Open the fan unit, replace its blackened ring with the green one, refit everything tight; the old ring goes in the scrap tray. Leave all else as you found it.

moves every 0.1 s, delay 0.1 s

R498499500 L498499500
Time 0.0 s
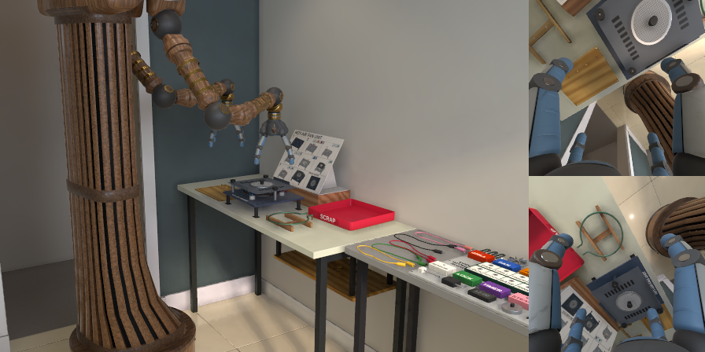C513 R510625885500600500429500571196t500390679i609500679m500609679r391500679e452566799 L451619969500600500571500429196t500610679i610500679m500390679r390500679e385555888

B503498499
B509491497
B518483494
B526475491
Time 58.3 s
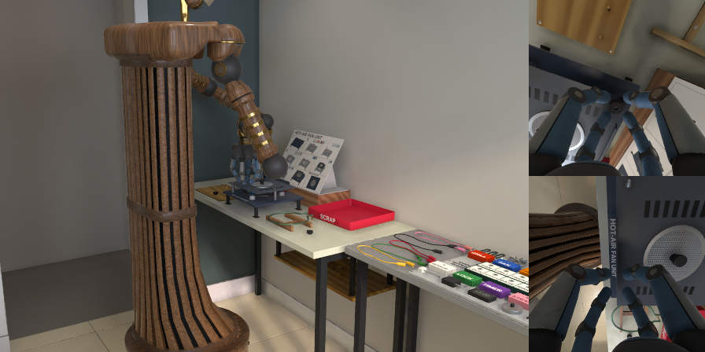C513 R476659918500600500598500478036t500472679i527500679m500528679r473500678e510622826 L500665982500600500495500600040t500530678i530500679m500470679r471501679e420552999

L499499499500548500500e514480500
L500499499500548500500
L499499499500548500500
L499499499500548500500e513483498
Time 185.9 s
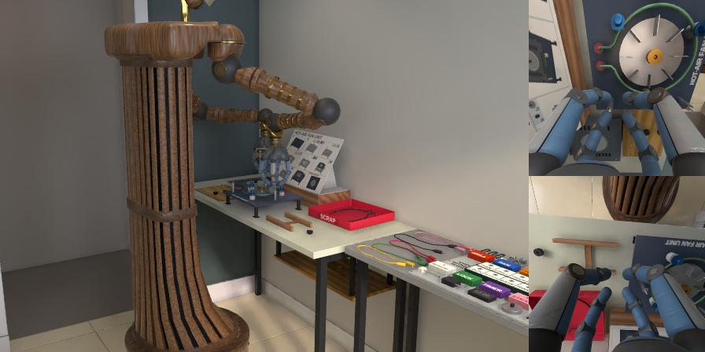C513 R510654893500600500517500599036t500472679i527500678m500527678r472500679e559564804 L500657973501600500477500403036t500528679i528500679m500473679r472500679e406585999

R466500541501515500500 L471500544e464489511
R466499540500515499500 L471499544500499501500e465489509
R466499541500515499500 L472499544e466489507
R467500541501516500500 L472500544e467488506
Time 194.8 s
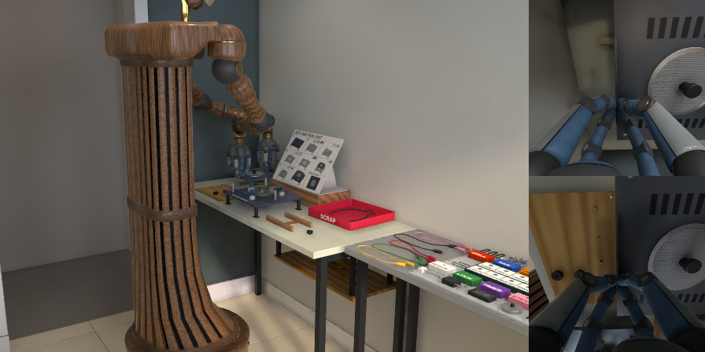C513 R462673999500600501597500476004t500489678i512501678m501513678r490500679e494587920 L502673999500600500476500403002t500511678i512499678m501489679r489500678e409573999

R465478474t500519488i475496482m496474482r528500480 L464477475e457501504
R465481473 L465480474e459501501
R468483468499499500500i475495483 L468483469499499501500e463502499
R474484463 L474484464e469503497
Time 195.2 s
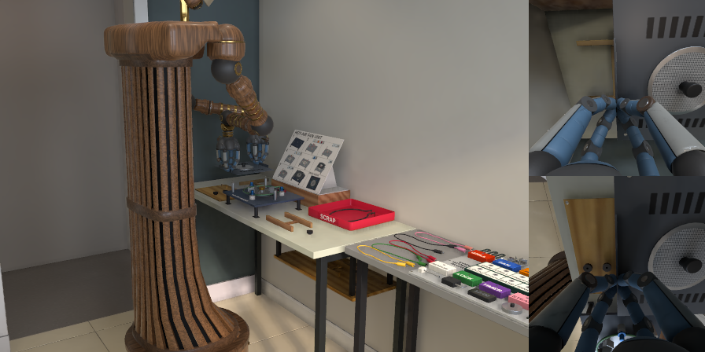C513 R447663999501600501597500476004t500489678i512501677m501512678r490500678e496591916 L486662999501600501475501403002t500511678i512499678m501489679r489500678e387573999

R485486458 L485486458e480505496
R497490454 L497489454e492506496
R508494453 L508494453e505507497
R517497454e519518468 L517497454e515508497
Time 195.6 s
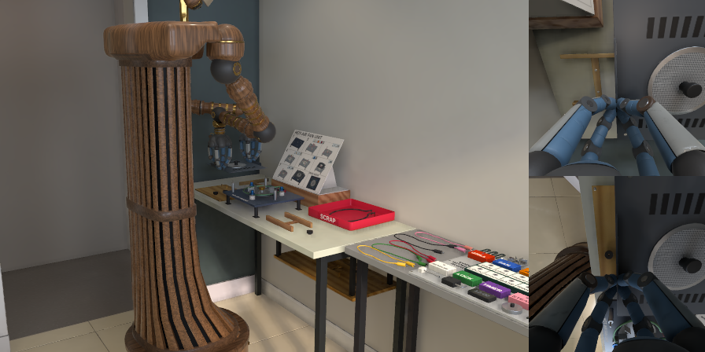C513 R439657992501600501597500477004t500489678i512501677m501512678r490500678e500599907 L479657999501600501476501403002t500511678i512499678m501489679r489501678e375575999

R522499456e519517465 L522498456t499480487r524498484e522508497
R523500457e518516464 L523499457500499500500e525508497
R523500457499499500500e516515463 L523499457e526509496
R523499457e515514461 L523499456e528509495
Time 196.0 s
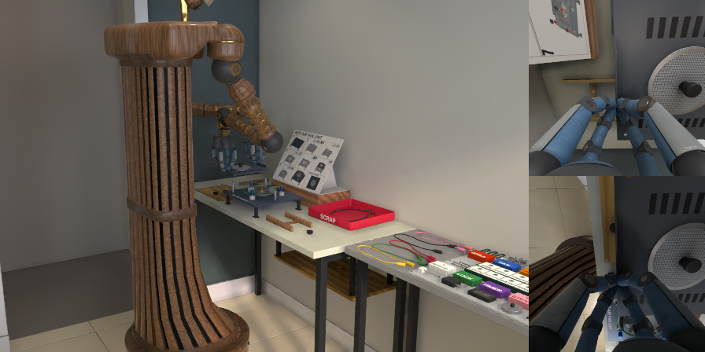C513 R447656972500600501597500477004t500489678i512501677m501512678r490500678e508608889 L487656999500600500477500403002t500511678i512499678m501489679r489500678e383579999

R523499456e514512461 L524498456e530509494
R523500457e522504464 L524499456e531509493
R524500457e529495467 L523499457e531508492
R525500457e529493465 L523499457e532508491
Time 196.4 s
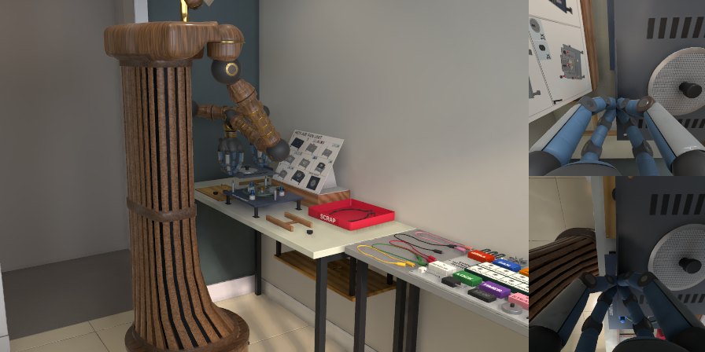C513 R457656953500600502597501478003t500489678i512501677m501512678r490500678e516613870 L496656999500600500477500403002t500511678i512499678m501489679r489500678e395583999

R524500457e535486467 L523499457499499500500e533508490
R524500456e534483466 L523498457t499480487r523498485e533507489
R524501456i475494483m495474482e526487461 L522499458e533506487
R522501459e520489459 L521500459e532506486
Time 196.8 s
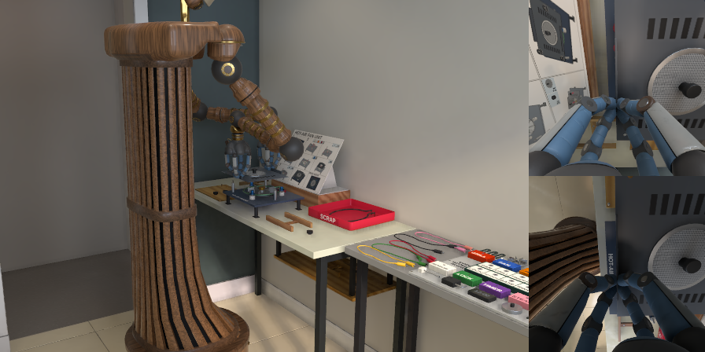C513 R467656934500600502598500478003t500489678i512501677m501512678r490500678e530608853 L507656983500600500478500403002t500511678i512499678m501489679r489500678e409586999

R519502465e517490464 L518501465e528505487
R515504472 L513503473t499480487m497530478e522504489
R508507484 L507506485e512504492
R502508495499499500500 L502507495e503503496
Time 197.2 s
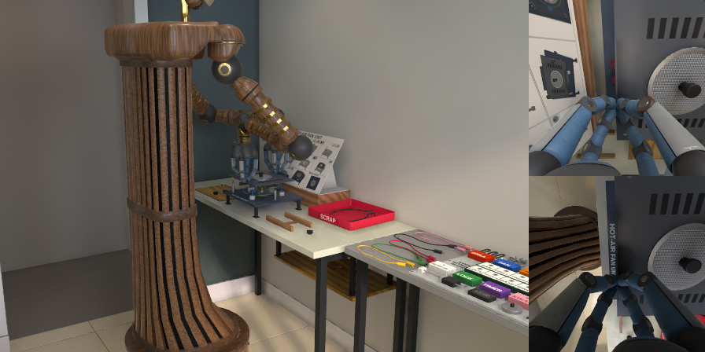C513 R476658919500600501598500478004t500489678i512501677m501512678r490500678e537604836 L515657967499600500478500402002t500511678i512499678m501489679r489500678e421588999

R499505499 L499505500
R499501500499500499500
hold
hold
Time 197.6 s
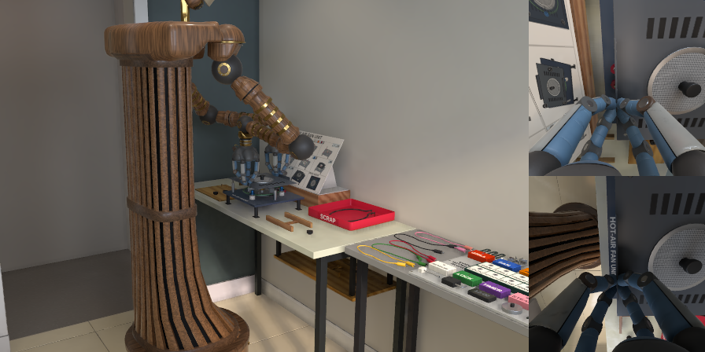C513 R476660917500600500598500479003t500489678i512501677m501512678r490500679e538603834 L515660966500600500478500402002t500511678i512499678m501489679r489500678e422589999

Ri476493484m494475483r528501480 Lt499480486m497531478r522497485
hold
hold
Lt499480486
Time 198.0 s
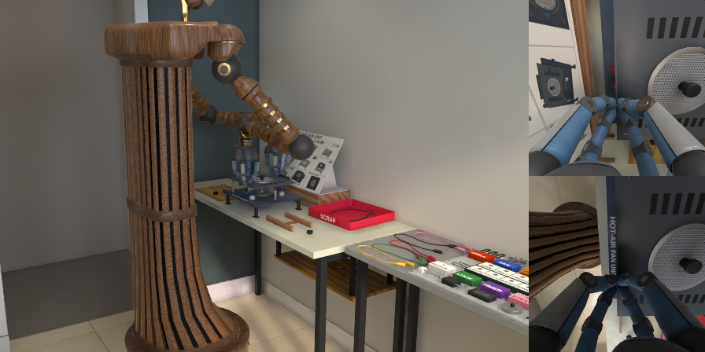C513 R476660917500600500598500479003t500489678i512501678m501512678r490500679e537603835 L515660966500600500478500403002t500511678i512499678m501489679r488500678e422589999

Lt499480486
Lt499480487i473501481
R498500500 L499500500t499480487
R498502500500501500500 L499502500t499480487
R498503500 L499503500500501500500t499480487
R498504500 L500503499t499480486r522497486
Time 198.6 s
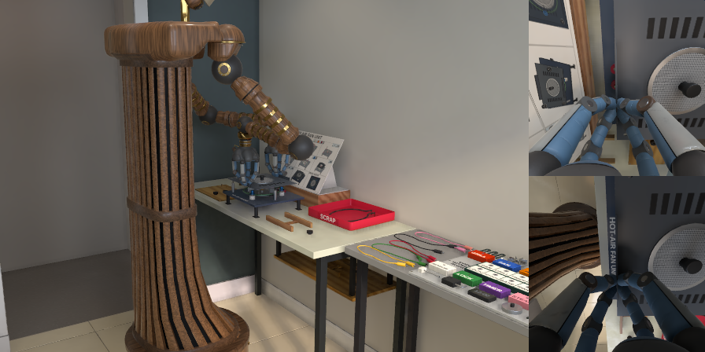C513 R476661918500600500597500478004t500489678i512501678m501512678r490500679e537604835 L515661966500600500477500403002t500511678i512499678m501489679r488500678e421590999

R498504500 L500503499t499480486
R499503499 L499503499t499480486
R499503499 L499503500t499480486
R499503499 L499503500t499480486
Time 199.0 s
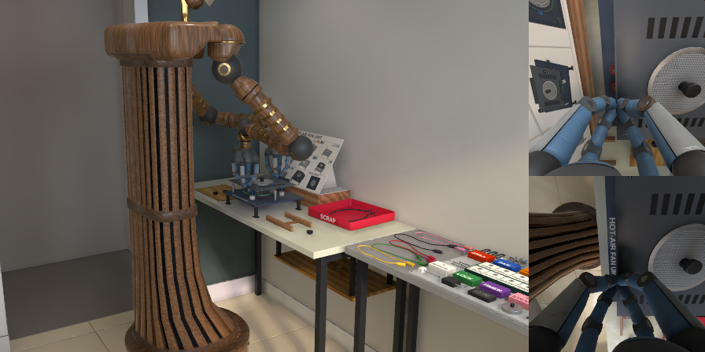C513 R476663918500600500597500478003t500489678i512501678m501512678r490500679e537604835 L515663966500600500477500403002t500511678i512499678m501489679r488500678e421590999

R499502499 Lt498480486
Lt498480486
Lt498480486
Lt498480487
L499499499t498480487
R499502499 L499502499t498480486
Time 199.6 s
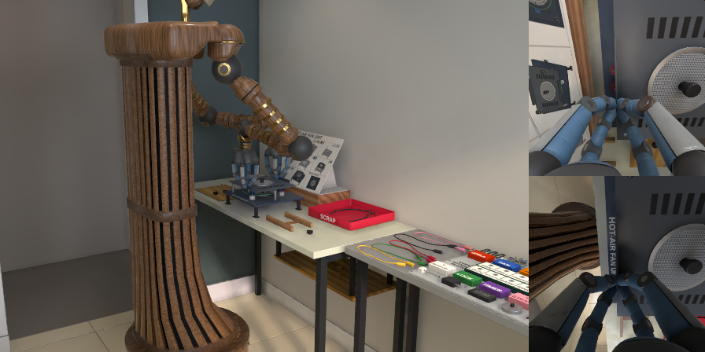C513 R476664918500600500597500478003t500489678i512501678m501512678r490500679e536604834 L515664966500600500477500403002t500511678i512499678m501489679r488500678e421591999

R499506499 L499506499t498480486
Lt498480486
Lt498480487
R499499500t500519487i476492483m493476483 Lt498480487
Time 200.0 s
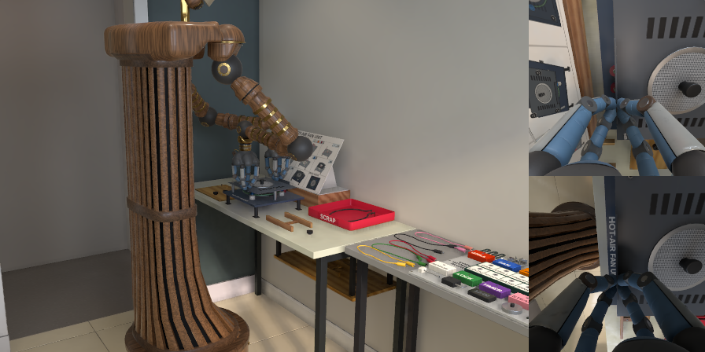C513 R476666918500600500597500478003t500489678i512501678m501512678r490500679e536604834 L515666966500600500477500403002t500511678i512499678m501489679r488500678e421592999

L499499500t498480486m497531477
Lt498480486
R499499499 Lt498480486
R499500499 Lt498480487
R498501500 L499500500t498480487i473501482
Lt498480487
Lt498480486
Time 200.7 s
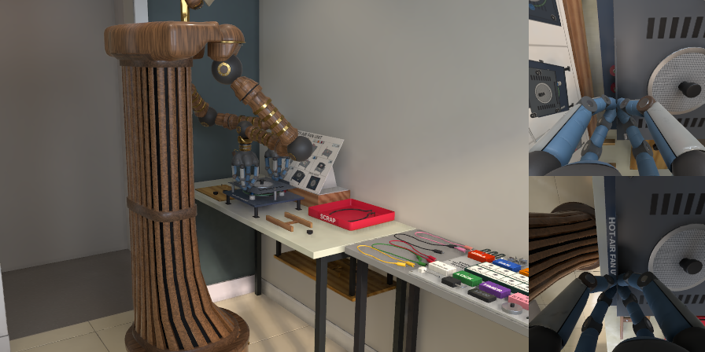C513 R476666918500600500597500478003t500489678i512500677m501512678r490500678e536605834 L515666966500600500477500403002t500511678i512499678m501489679r489500678e421592999

L500500500t498479486
Lt498479486
R499501499t500515491i482493488m496482488r522501485 L500501500t499484490i480501487m497524484r517497490
Rt500505498i494498497m498494497r508500496 Lt500495497i493500496m499509495r506499497
Rt500499500i501500500m500501500r499500500 Lt500501500i501500500m500499500r499500500
Rt500499500i501500500m500501500r499500500 L499501500t500501500i501500500m500499500r499500500
Rt500498499i501499499m499501499r498500499 Lt500501500i501500500m500498500r498500500
Rt500498499i502499499m499502499r498500499 Lt500502499i502500499m499498499r498499499
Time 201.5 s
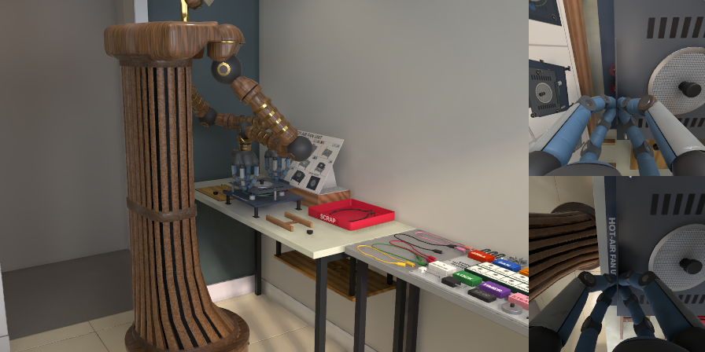C513 R476666918500600500597500478007t500487679i514501678m501514678r488500679e536605834 L515666966500600500477500403006t500513678i514499679m501487679r487501678e421592999

Rt500494500i506499500m499506500r493500500 Lt500506500i505500500m499493500r494499500
Rt500487500i514499501m498514501r486500500 Lt500514500i513501499m499486499r486499500
Rt500483501i523498502m498523502r482500501 Lt500522501i517501501m499482500r478499501
Ri524499502m499524502 Lt500523500m500487500r477499500
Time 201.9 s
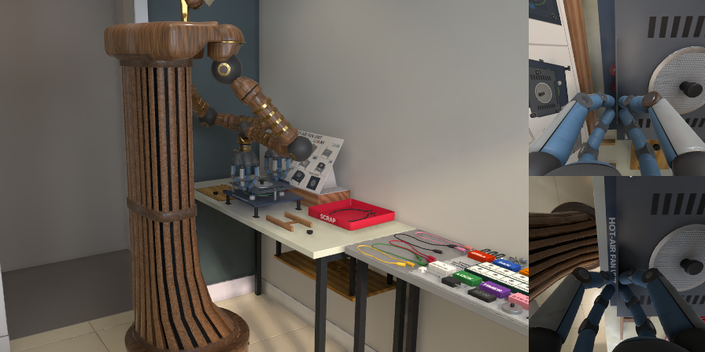C513 R476667918500600500597500478018t500481678i518501677m501518677r482499678e536605834 L515666967500600500477500403017t500517677i519499678m500481678r482500677e421592999

Ri520499501m499520501 Lt500518501i508500501r482499501
Ri514499501m500514501 Lr488500501
Lt500501501r498500501
Ri503500502m500504502 Lt500494501r504501501
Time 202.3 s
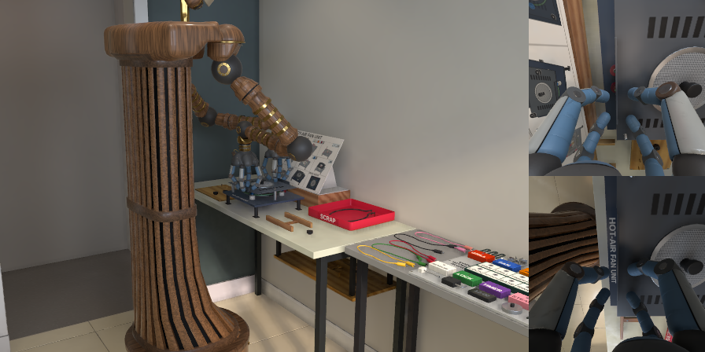C513 R476666918500600500597500478054t500468679i542499677m499541677r468499679e536605834 L515666967500600500477499403053t500541678i532500679m500468678r460499678e421592999

Ri500500502m500500502 Lt500499500i494500498m500505499r503501500
Ri498500503m500498503 Lt500491496i483500492m500516493r515501494
Ri497501502m500496502 Lt500484492i474500486m500526486r525500488
Ri495501501m501495501 Lt500482492i477500487m500524486r525500488
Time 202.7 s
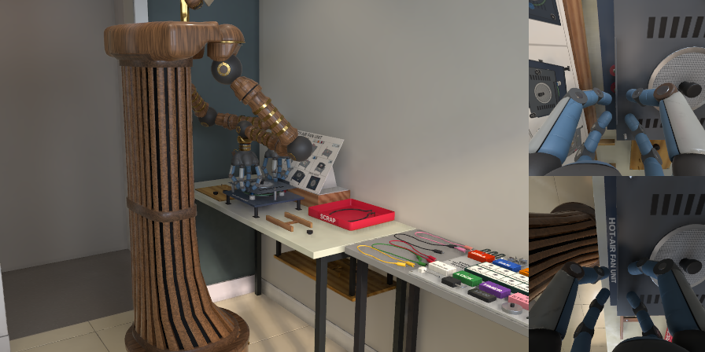C513 R476666918501600501597499478054t500468679i541499679m499542679r468499679e536605834 L515666966500600499477499403037t500534676i522500675m500477675r469500675e421592999

Ri495501500m501494500 Lt500489496i487500493m500514492r515500493
Ri495501500m501495500 Lt500495499i489499496m500510497r506500498
R499502499i495502500m501496500 Lt500499501i490499497m500508498r505499499
Rm501496500 Lt500501502i493499499m500505500r502499501
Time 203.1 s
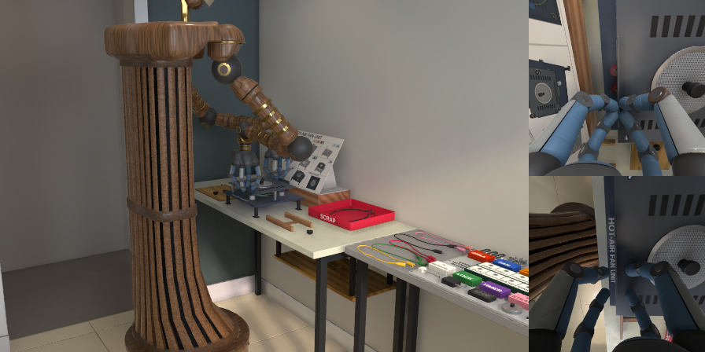C513 R476666918501600501597500478048t500468679i536499679m500536680r468499679e536605834 L516667967500600500477500403009t500519671i510501670m499491669r483501669e421592999

Ri497501500 Lt500505503i498499501m501501501r498499502
Ri498501500m500498500 Lt500507504i502498503m501497503r494499504
Lt500508504i505499503m501494503r492499504
Rm500499500 Lt500509505i521499506m501478507r485499507
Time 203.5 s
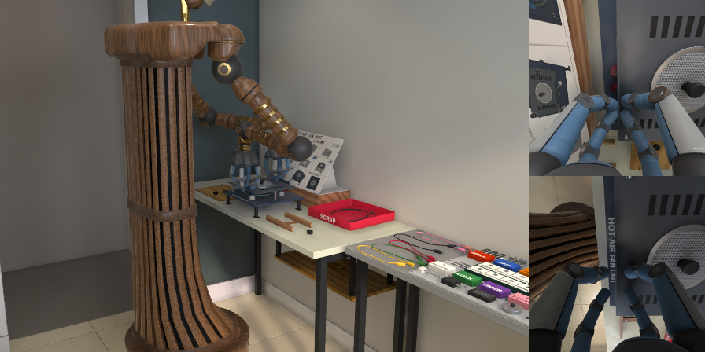C513 R476666918501600501597499478045t500468679i532500679m500532679r468499679e536605834 L516666967500600500477500403017t500525674i512501673m499488673r480501673e421592999

Lt500513504i525500505m500475505r484499505
Ri501500500m500500499 Lt500514504m500479504
Lt500512503r491500502
Rm500501500 Lt500509502r493500501
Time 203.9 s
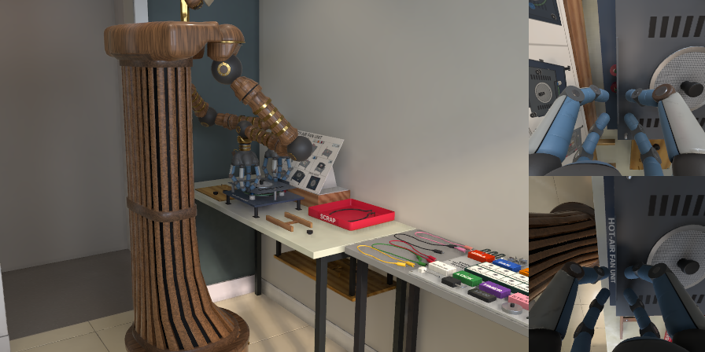C513 R476666918501600501597499478045t500468679i532501679m500532679r468499679e536605834 L515666967500600499477499403052t500536678i535500678m500465678r465500678e421592999

Lr495500501
Ri502499501 Lr496500501
Rm500502501 Lt500502501i499500500m500501500r499500501
Lt500495499i494500498m500507498r506500498
Ri503499501 Lt500490496i487500495m500513495r513500495
Lt500487495i484500493m500516493r517500493
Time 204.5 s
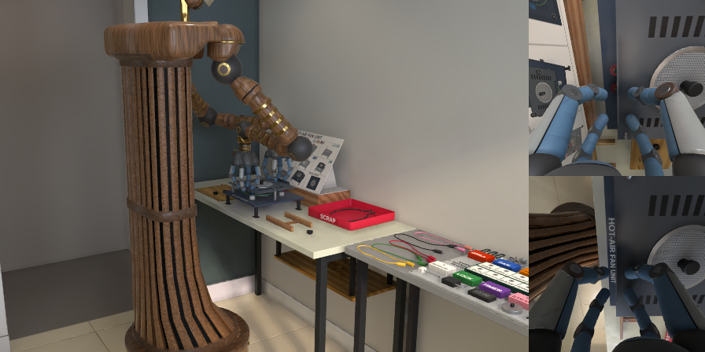C513 R476666918501600501597500478045t500468679i532501678m500532678r468499679e536605834 L515666967500600499477499403057t500540679i536500678m500464679r462500679e421592999

Ri503498501m499503501 Lt500501501i506500502m500494502r496500502
Lt500507503
R499500499 L499498500t500506504i508500505m500493505r493500505
R499490499500499500500i503498502 L499488500t500499502i499500502r501500502e503494504
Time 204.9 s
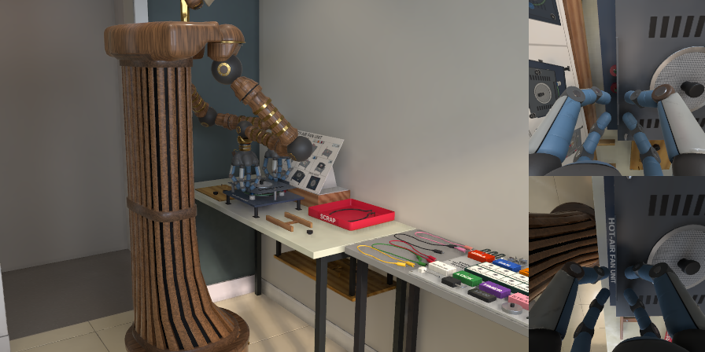C513 R476666918501600501597500478045t500468679i532501678m500532678r468499679e536605834 L515666967500600499477499403047t500534677i533500677m500467677r467500677e421592999

R501479497500497500500m499503502 L496477501e501490508
R512476486500492500500i499500500m500499500 L482476508t500496498i495500498m500505498r505500498e485492512
R524481472500488500500i497501499m500497500 L465481516t500489495i485500493m500516493r516500493e467496515
R531489464499487500500 L454489521t500499500i500499500m500501500r500501500e455498514
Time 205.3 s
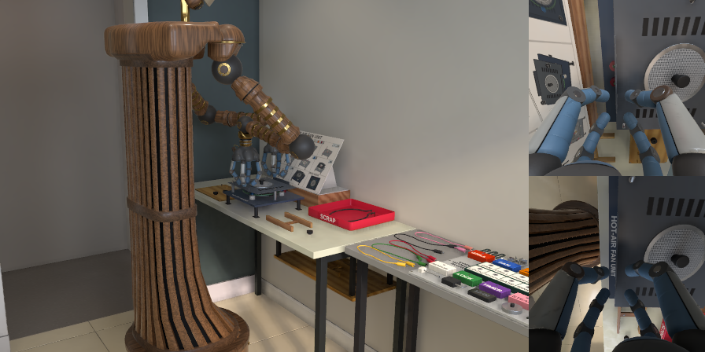C513 R478659916500600501599500484048t500468679i535499680m499535680r468499679e540601833 L512659969500600500477500403046t500533679i532500679m500468679r468500679e418589999

R534495460499486500500 L450496523i503500502m500497502r496500502e450499512
R535499459500484500500 L450499523e448497510
R536500460499484500500i499500500 L450500524500499501500e448495508
R536500460499483500500 L450500525e448493506
